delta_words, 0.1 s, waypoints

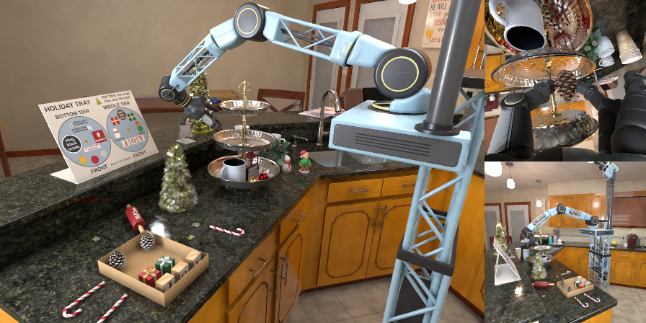R -111 375 1488, 69 63 36, -29 -20 93, 31, tips 0 -28 175, 30 110 168, 0 26 178, -30 110 168. Base. Camera 681, 1 35 94, 100 -1 0

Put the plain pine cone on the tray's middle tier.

R right 30 down 30 away 30 cw 1 close 15t500503499i500500500m500496499r500500500 B500500500
